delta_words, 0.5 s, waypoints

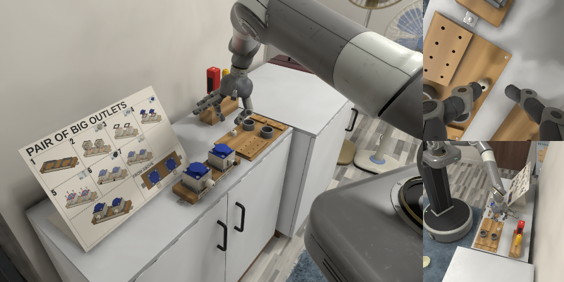R 64 571 947, -13 99 3, -97 -14 21, 33, tips 0 -29 176, 30 125 157, 0 27 178, -30 124 157. Base. Camera 674, 0 58 81, 100 1 0

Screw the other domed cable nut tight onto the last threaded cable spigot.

R right 14 down 39 away 28 tipnear 2 ccw 4 tipright 8 close 1t500500500i500500501m500499500r500500500 B500500500
